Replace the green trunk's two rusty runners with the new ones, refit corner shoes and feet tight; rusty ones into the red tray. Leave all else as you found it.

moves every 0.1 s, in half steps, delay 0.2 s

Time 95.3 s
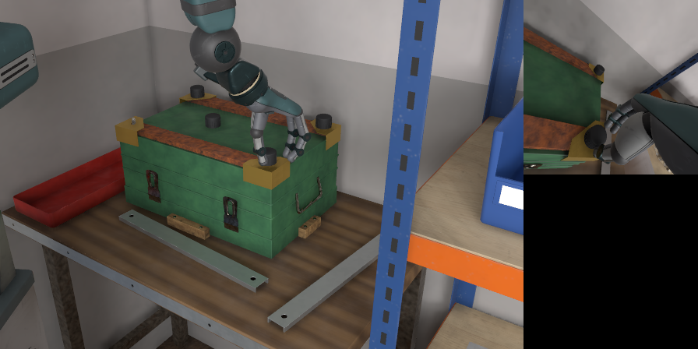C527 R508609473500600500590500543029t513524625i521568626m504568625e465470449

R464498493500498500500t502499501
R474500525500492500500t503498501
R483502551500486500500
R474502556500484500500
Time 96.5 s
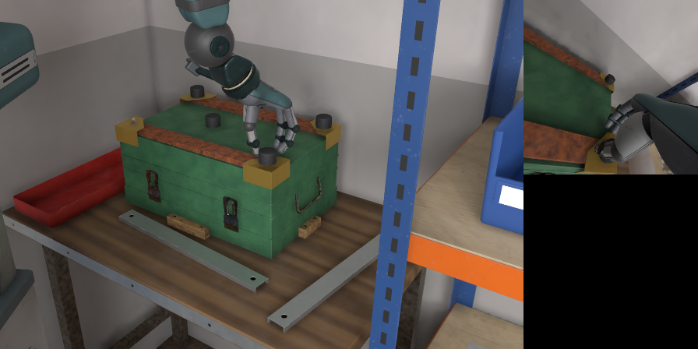C527 R504609481500600499587500549029t521524625i521568626m504568625e463470454

R534498466501510498500t491505499
R524498465501510498500t492508498
R502498463500508500500t496509498
R492500472t500503499
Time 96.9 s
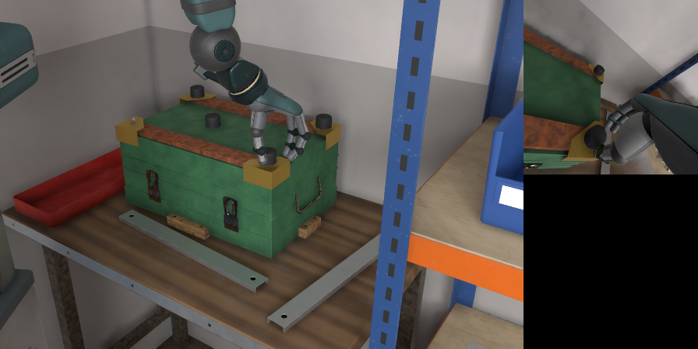C527 R508609473500600500590500543029t513524624i521568626m504569625e465470449

Rt502499501
Rt503498501
R500500500
hold
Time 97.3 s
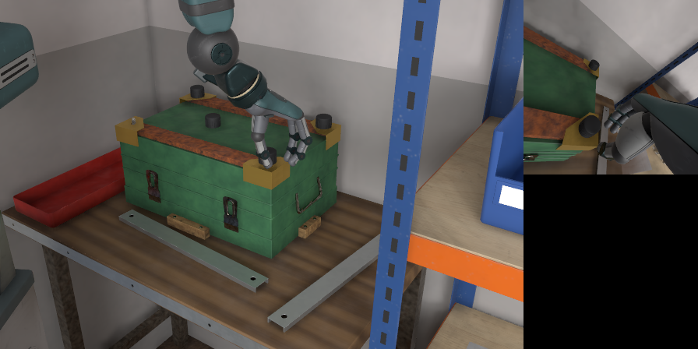C527 R507609470500600500591500541028t514526624i521568626m504569625e466470447

hold
R482502500500498500500
R465502504500496500500
R470500527500490500500
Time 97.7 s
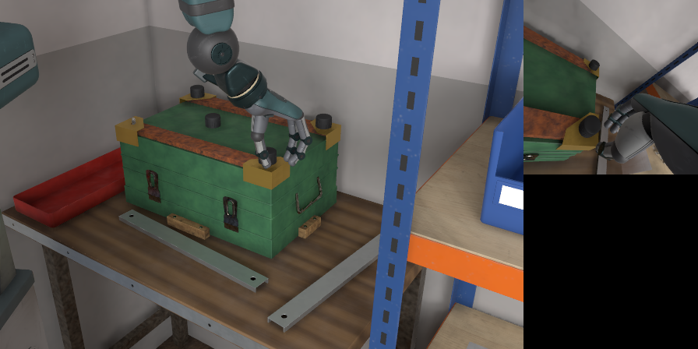C527 R506609470500600500591500541028t515526624i521568626m504569625e465469448

R482500550500486500500
R472502558500484500500
R458500553500484500500
R474500543i500496499
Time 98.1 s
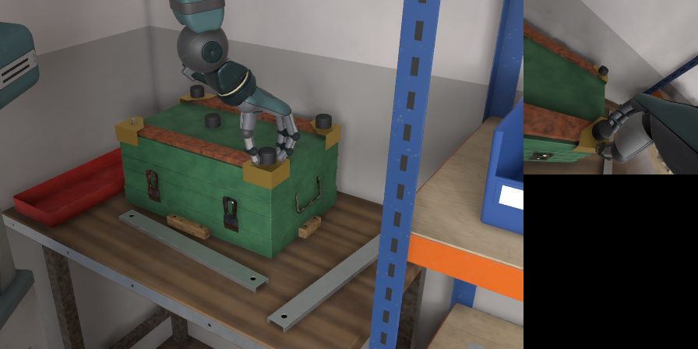C527 R501609477501600499587500549030t515525624i521571626m504571626e463469453

R502502535502494501500i500499500m500494499
R531500516500502500500
R542500491500508500500i500501500m500499500
R528500466500510500500
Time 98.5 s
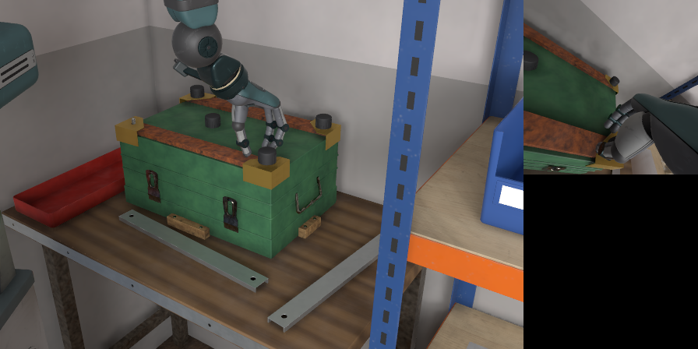C527 R500609484500600500585500553027t515525624i521568626m504568625e462470456

R512498458500510500500
R519498459500510500500t494501500
R534500466500510500500t492504499
R524500465500508500500
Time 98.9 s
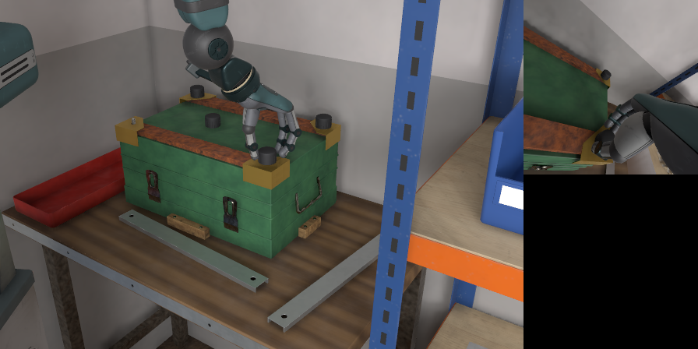C527 R504609477500600500589500546033t519520625i521568625m504568625e464470451

R500498463500508500500t496508498
R475498471500504500500t500503499
R465500492500498497500t502500500
R474502525498490499500
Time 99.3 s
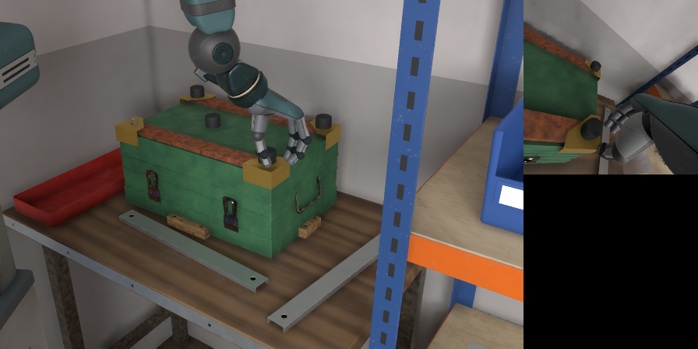C527 R505609470500600500591500541026t513527624i521568625m504568625e465469448

R483502551500486500500
R472500558500484500500
R459500552499484502500i501496500
R474500543499488502500i501496499
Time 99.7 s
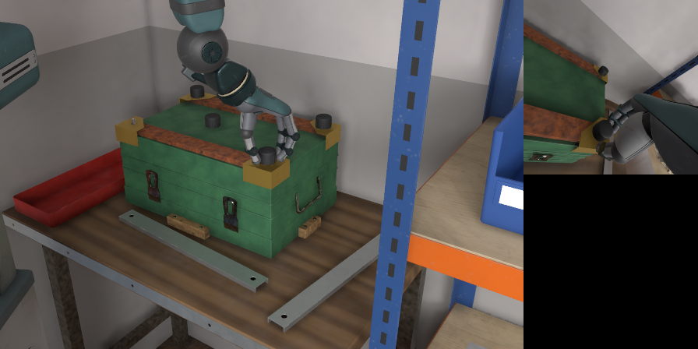C527 R501609477501600500587499549030t515526624i521571626m504570626e463470453

R502502535i500499500
R531500513502502501500m500496499
R542500491500508500500m500499499
R527500468500510500500
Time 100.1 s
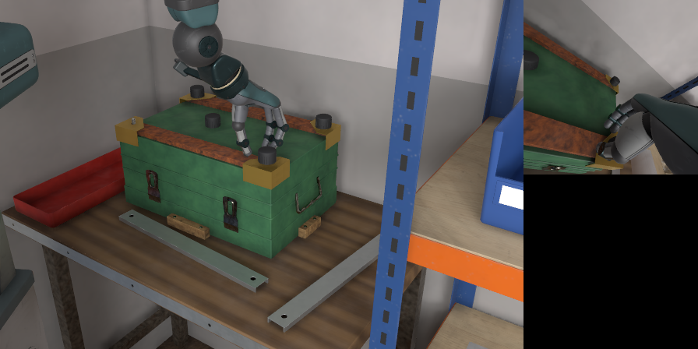C527 R501609484500600499585500553027t515526624i521568625m504568625e462470456

R510498457500510500500m500501500
R519498459500510500500
R535500467501510498500t493503500
R524500465501510498500t493506499
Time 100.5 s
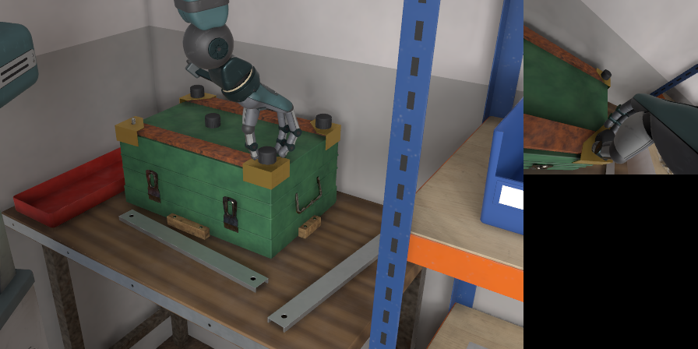C527 R504609477500600499589501546033t519521625i521568626m504568625e464470451

R500500463500508500500t496508499
R475498471t500504499
R464498493500496500500t502500500
R474500525500490500500
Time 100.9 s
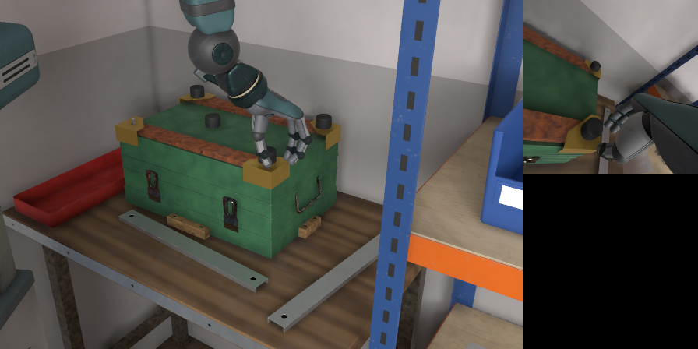C527 R505609470500600500591500541027t513527624i521568626m504568625e465469448

R483502551500486500500
R474502556500484500500
R458502551500484500500i501496499
R472500542500488500500i501496499
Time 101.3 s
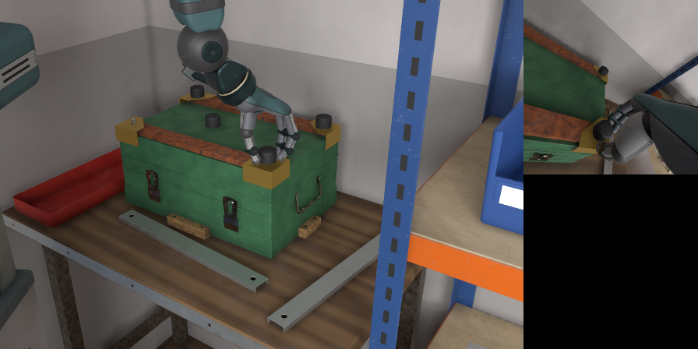C527 R501609477501600500587500549030t515526624i521571626m504570626e463469453

R502502535i500499500m500494499
R531500516500502503500m500495499
R542500491502508501500m500499500
R530500468500510500500
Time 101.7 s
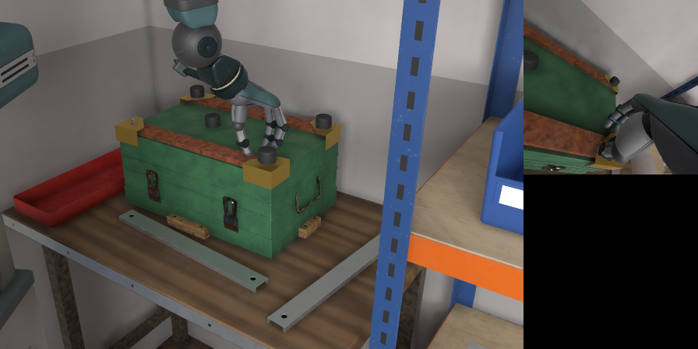C527 R500609484500600499585500553027t515526624i521568625m504568625e462470456

R512500455500510500500t500494500i500506500m500507500
R519498459500510500500t494492500i500508500m500508500
R533500467501510498500t494494499
R521500466500508500500t497497499
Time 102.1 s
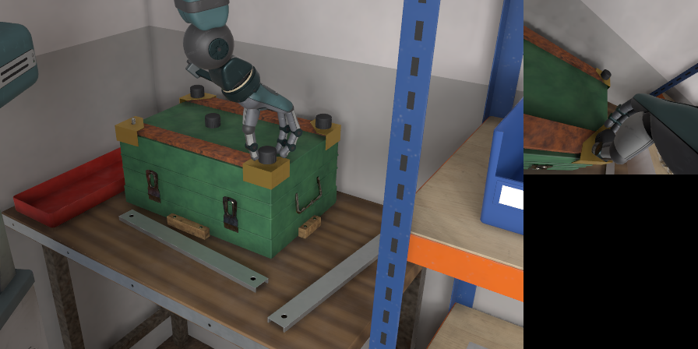C527 R505609477500600500589500546040t516518625i521573626m504573625e464470451

R496500465500506500500t499500500
R482498487500500500500t501501500
R480498517500494500500t501502500
R483498533500490500500
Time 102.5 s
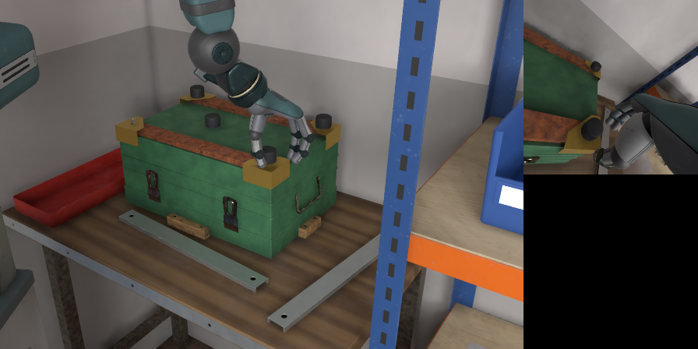C527 R506609471500600500591500542045t514516624i521576626m504576625e465470448

R484498531500492500500t501501500
R489498519
R495500506500498500500
hold
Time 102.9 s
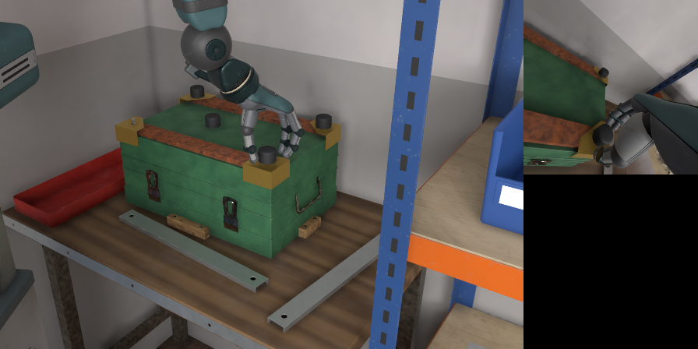C527 R503608477500600500588500547043t515517624i521576626m504576625e463469452

hold
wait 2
Rt500505500i500494500m500495500
hold
Ri500494500m500495500
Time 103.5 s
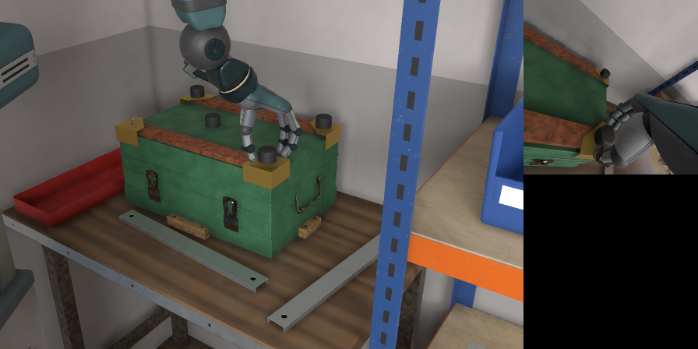C527 R503608477500600500588500547043t515518624i521576626m504576625e463469452

Rt500504500i500494500m500495500
Ri500494500m500495500
Rt500503500i500494500m500495500
Rt500499500i500499500m500495500
